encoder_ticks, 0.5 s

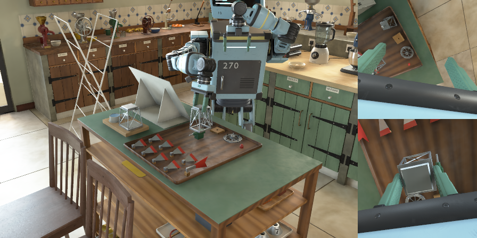R joints 98 29 -77 65 -112 94 -95, 633 -267 1079, 20 -15 -97, -77 -63 -6, 55. L joints 124 -2 -69 77 -70 113 -93, 361 -64 1306, 0 0 -100, 0 100 0, 110. Torso joints 502. Base. Camera 2186 -344 1692, -92 -1 -40, -1 100 -1
3165,2374,1174,2784,777,3123,962,55,3464,2026,1259,2923,1248,3335,993,110,502,0,0,2048

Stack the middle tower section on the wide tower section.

3192,2587,1227,2909,837,3150,887,45,3464,2026,1259,2924,1248,3335,994,110,502,0,0,2048
